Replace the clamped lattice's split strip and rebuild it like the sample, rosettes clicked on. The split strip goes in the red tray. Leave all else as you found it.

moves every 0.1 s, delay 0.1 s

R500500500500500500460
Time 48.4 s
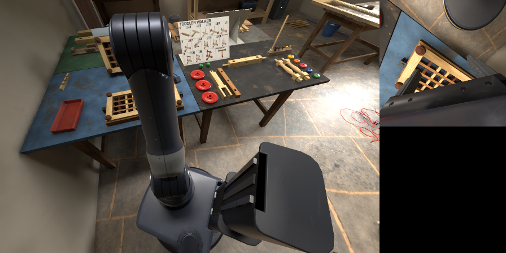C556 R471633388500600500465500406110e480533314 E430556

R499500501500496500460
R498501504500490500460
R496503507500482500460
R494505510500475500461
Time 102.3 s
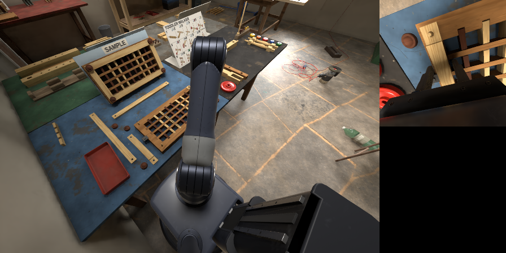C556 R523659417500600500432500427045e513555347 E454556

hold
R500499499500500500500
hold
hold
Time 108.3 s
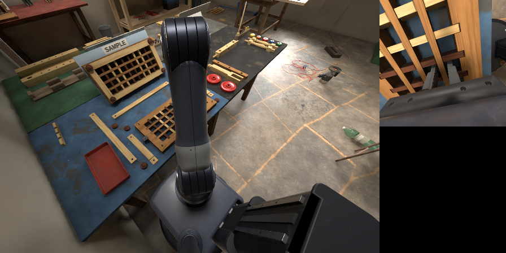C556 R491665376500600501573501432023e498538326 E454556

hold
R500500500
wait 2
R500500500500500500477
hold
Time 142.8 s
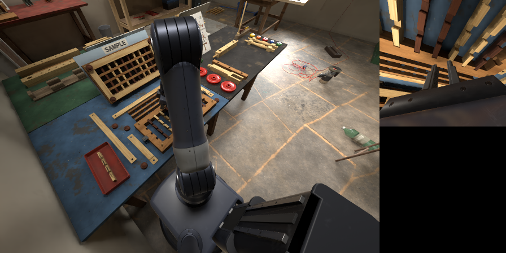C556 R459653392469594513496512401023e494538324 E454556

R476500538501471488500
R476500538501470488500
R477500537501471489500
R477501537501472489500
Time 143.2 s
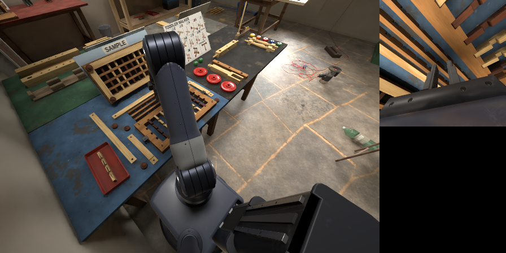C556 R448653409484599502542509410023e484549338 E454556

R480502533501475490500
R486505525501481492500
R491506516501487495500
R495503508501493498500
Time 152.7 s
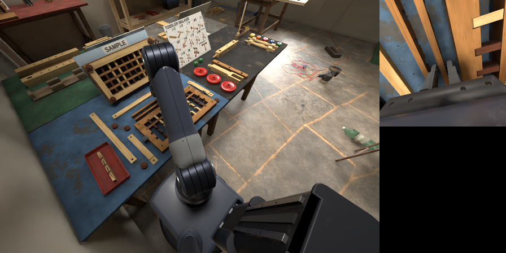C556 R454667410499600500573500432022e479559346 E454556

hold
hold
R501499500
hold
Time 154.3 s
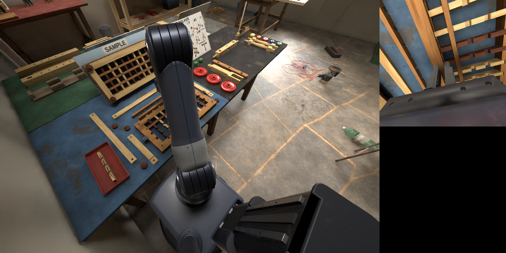C556 R469648396499600500573501432011e489543331 E454556

R533511470
R527519475
R516521485
R506517495
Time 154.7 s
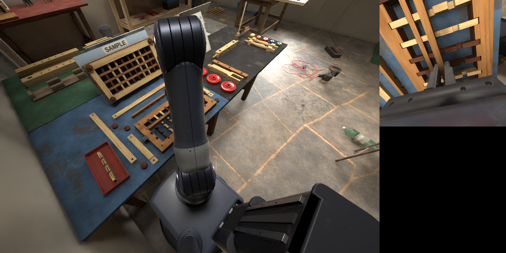C556 R482654384499600500573501432011e495537324 E454556

R501510499
hold
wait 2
R500500500
R499501500
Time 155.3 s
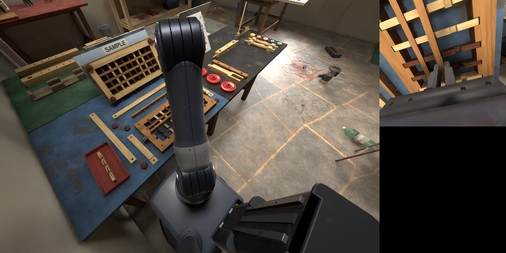C556 R483657384500600500573500432011e495538326 E454556

R499503500
R500504500
R501505500
R500505500
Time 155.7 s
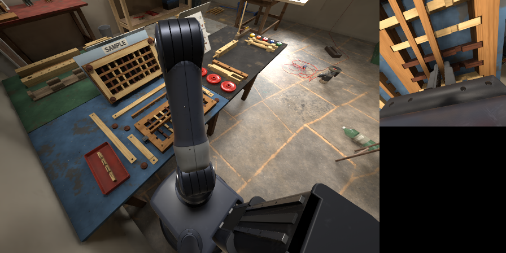C556 R482659384500600500573500432011e495539327 E454556

R500504500
R500504499
R500505499
R500505500
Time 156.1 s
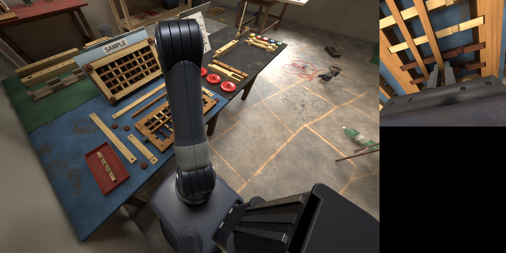C556 R482661384500600500573500432011e495540328 E454556

R501504500
R501504500
R500505499
R500505499
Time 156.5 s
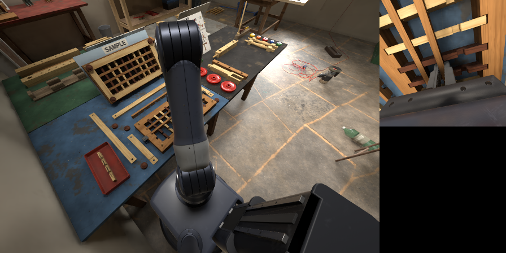C556 R483663384499600500573500432011e494541330 E454556

R500503500
R500501500
hold
hold
R500500500500500500515
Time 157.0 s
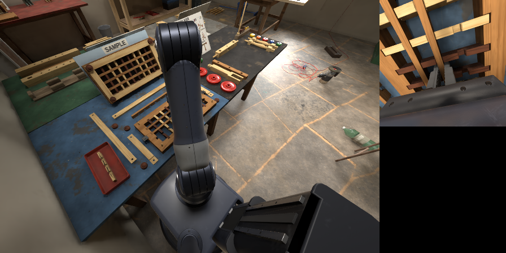C556 R482665384499600500573500432011e494542331 E454556

R500500500500500500512
hold
R501497499
R501487499
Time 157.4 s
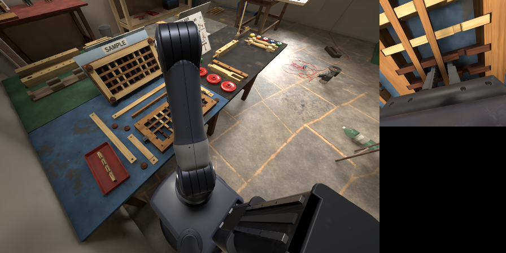C556 R482665384500600500573500432023e494542331 E454556

R498478501
R488476510
R477480521
R468489529
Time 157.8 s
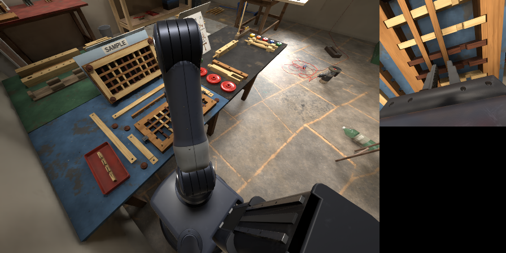C556 R479656387499600500573500432023e494539327 E454556

R463496534
R461499536
R460499536
R461500535
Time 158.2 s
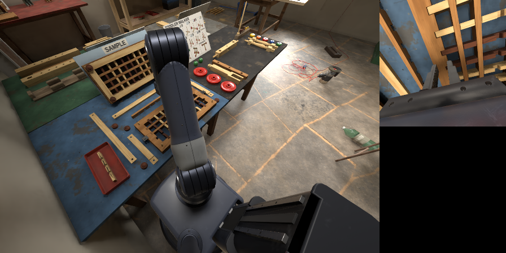C556 R463654402500600499573500432023e487546335 E454556

R464501533
R472503526
R481504517
R491502508
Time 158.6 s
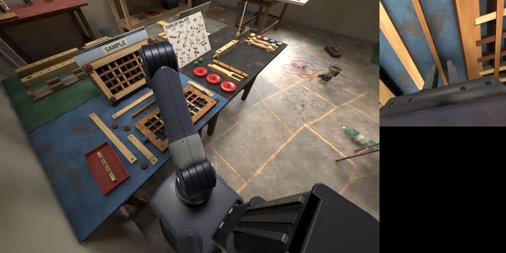C556 R449655415500600499573500432023e478558345 E454556

R498500502
hold
hold
R501508499
R501516499
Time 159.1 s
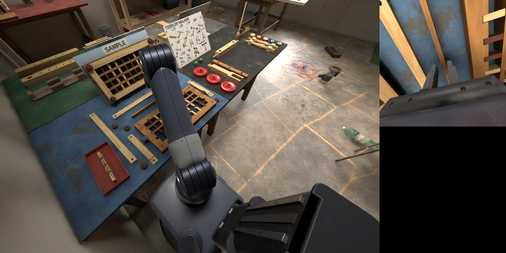C556 R447656417499600500573500432023e477560346 E454556

R501520499
R501518499501500500500
R501514500
R500510499
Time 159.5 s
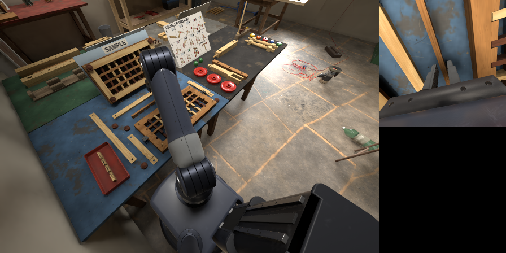C556 R447664416499600500573500432023e476563348 E454556

hold
hold
R501499500500500501477
hold
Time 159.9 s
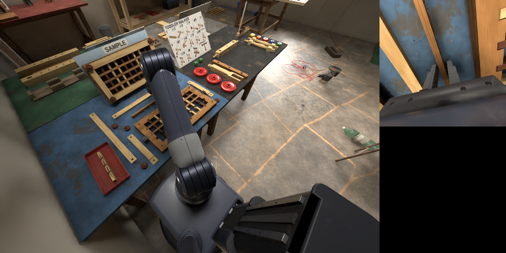C556 R447666416500600500573501432023e476565349 E454556

R501499499500500500500
R500499499
hold
hold
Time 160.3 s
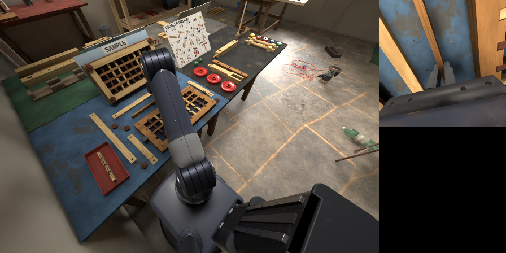C556 R447666416499600500573501432011e476565349 E454556

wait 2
R501487499
R502475499
R505468495
R512469489
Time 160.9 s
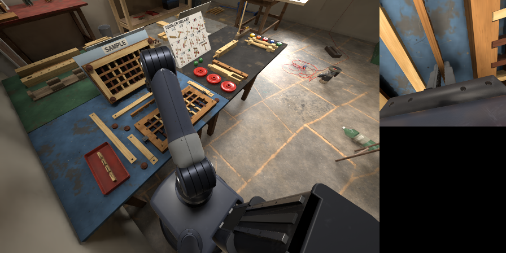C556 R448661416499600500573501432011e477562347 E454556

R523476478
R533486470
R537493466
R539497464
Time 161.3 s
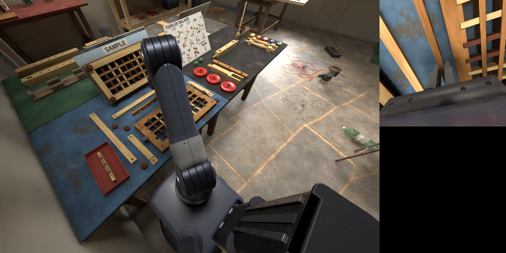C556 R457651408499600501573501432011e483550339 E454556

R539499464
R539499464
R538500464
R538501465
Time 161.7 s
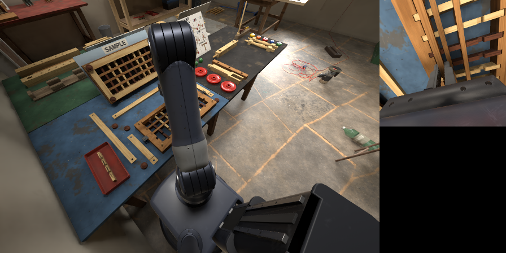C556 R473651392499600501573501432011e492540328 E454556

R535504468
R531508472
R519512482
R508514493
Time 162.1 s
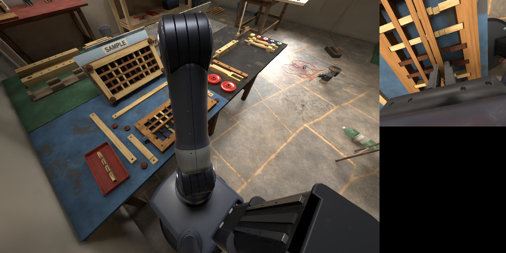C556 R489653378499600501573501432011e499535319 E454556

R502510498
hold
hold
hold
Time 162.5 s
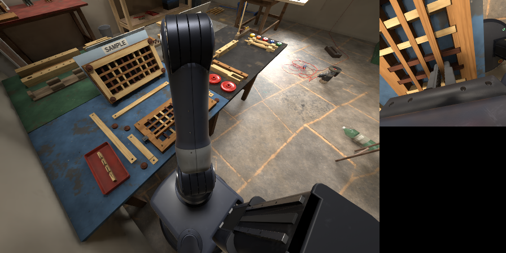C556 R491657376499600500573501432011e499535321 E454556

R500500500
R500502500
R500503500
R500504500
R500505500
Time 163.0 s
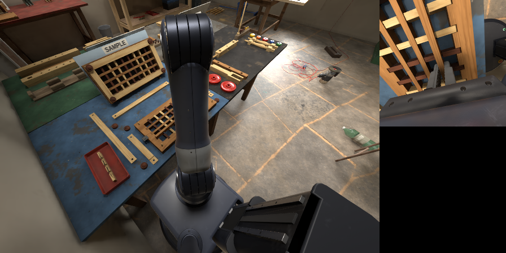C556 R491658376499600500573501432011e499536321 E454556

R500505500
R500505500500500500500
R500505500
R500505500
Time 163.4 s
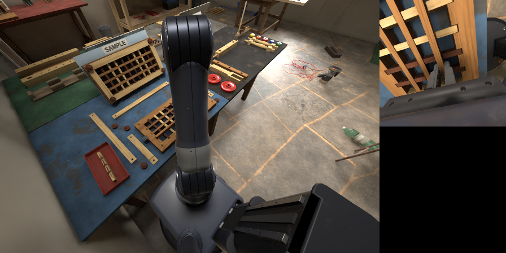C556 R490660377498600499573501432011e499537323 E454556

R500505499
R500505499
R500505499
R500505499
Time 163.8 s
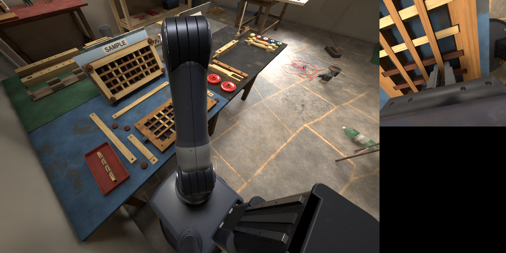C556 R491663377499600500573501432011e498538325 E454556

R500504499
R500503499
hold
R500501499
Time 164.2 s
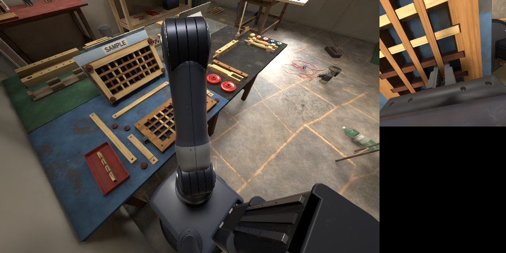C556 R491664377500600501573501432011e498538326 E454556

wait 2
R500500499499500501515
R500500499499500501512
R500499500
R500497500
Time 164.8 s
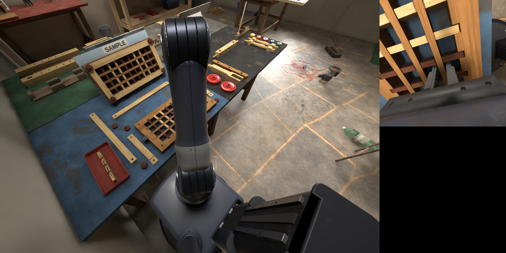C556 R491665376500600501573501432023e498538326 E454556

R500489500
R501479501500501500500
R505474509500508500500
R510475518500517500522
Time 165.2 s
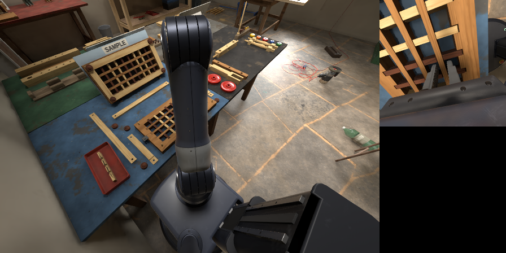C556 R491660377499600500573501431023e499536323 E454556

R516482532500524500500
R521491542500529500500
R524497547500531500500
R525499547500531500500
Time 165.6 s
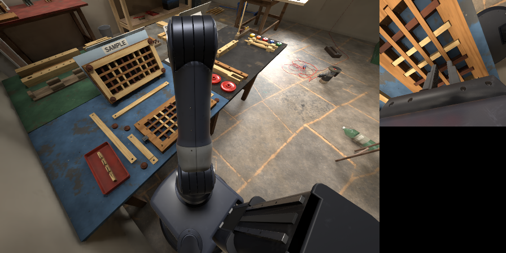C556 R497652390499600500546501411023e502538326 E454556

R525500547500531500500
R524500548500531499500
R524500547500530499500
R524500547501530500500
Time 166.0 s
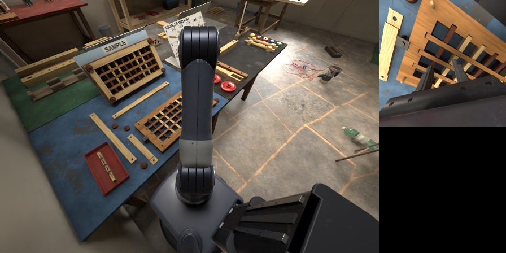C556 R508652410499600500500500400045e506547339 E454556

R524500546501530500500
R523501546501530499500
R522504543501529499500
R519508537501525500500
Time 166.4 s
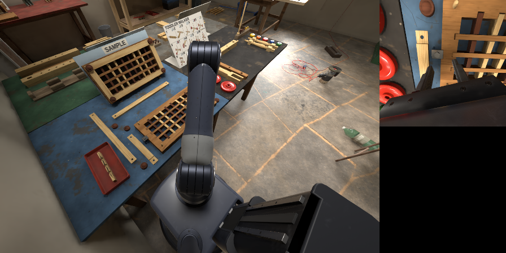C556 R519652431500600500455500411045e512562353 E454556

R512513523500517500500
R504515509501508500500
R501509502501503500500
hold
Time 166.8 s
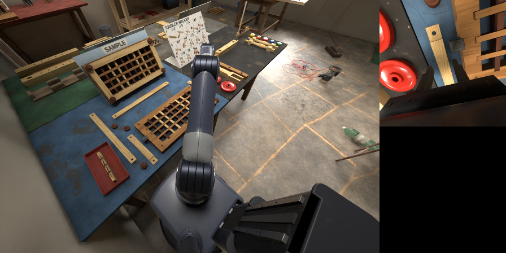C556 R525658442500600500433500426045e515576361 E454556

hold
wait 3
R499499499
hold
hold
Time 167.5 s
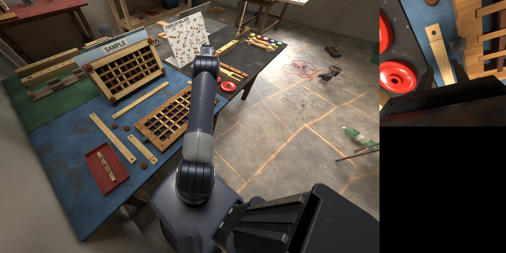C556 R525658442500600500432500426045e515576361 E454556

hold
R500510499
R499520499
R499521499
R500515499
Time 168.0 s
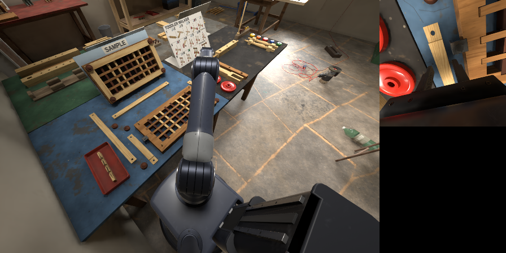C556 R524663442500600500432500426045e515578362 E454556

R500507499
hold
hold
R500499499500500500473
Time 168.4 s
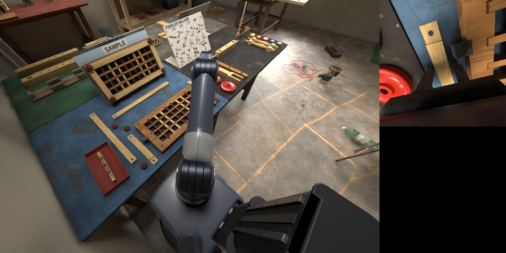C556 R524667442500600500432500426045e515580363 E454556

hold
hold
hold
hold
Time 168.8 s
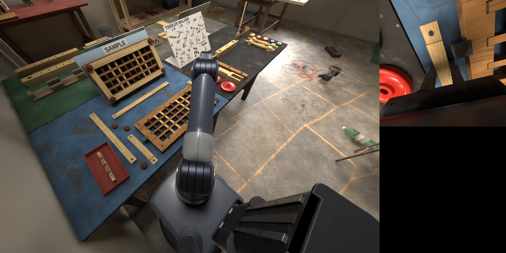C556 R524667442500600500432500426031e515580363 E454556

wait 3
R500488499
R500477499
R500468499
R500466497
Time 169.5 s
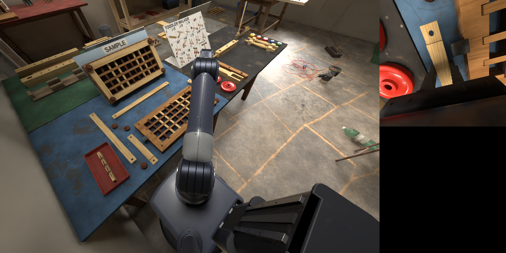C556 R524662442500600500432500426031e515577362 E454556

R499466488
R499469476
R498480464
R498492457
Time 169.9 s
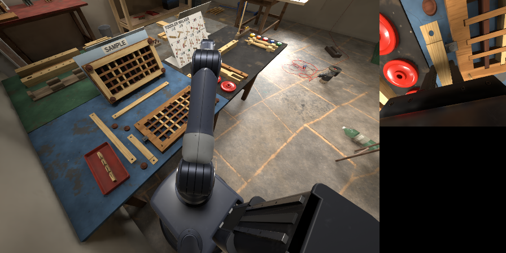C556 R524649437500600501432500426031e514567356 E454556

R498501457
R498507463
R499512478
R500513491
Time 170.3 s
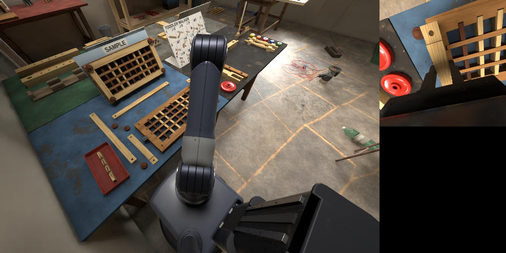C556 R523648420500600501432500426031e513552344 E454556

R500508498
hold
hold
hold
R500501500
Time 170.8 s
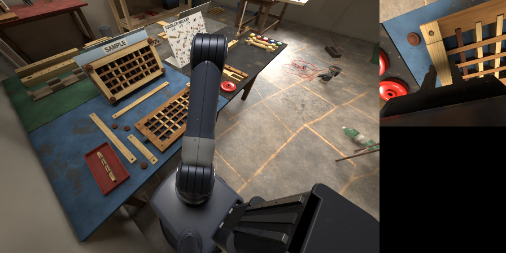C556 R523652417500600500432500426031e513552344 E454556

R500502500
R499503500
R499504499
R500504500
